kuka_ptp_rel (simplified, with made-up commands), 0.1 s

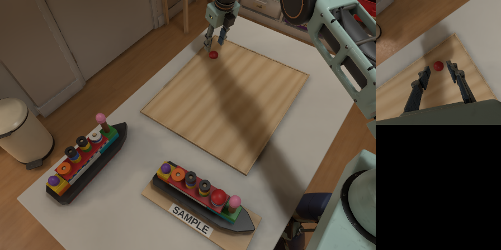R joints 32 73 -1 43 4 53 -17, 655 -388 72, 18 -7 -98, -31 -95 1, 53. Torso joints 385. Base. Camera 218 331 767, 35 -43 -83, -80 -60 -2

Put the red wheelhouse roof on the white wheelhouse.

; hold
